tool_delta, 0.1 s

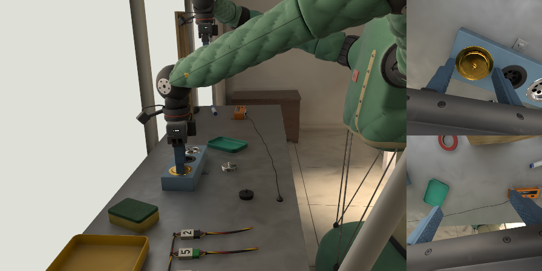R 4 132 1270, 0 100 0, 0 0 100, 110. L -77 348 825, 0 100 0, 0 0 100, 62. Camera 407, -2 32 95, 100 6 0

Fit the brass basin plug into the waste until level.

R500500500500500500500 L500500481500500500531
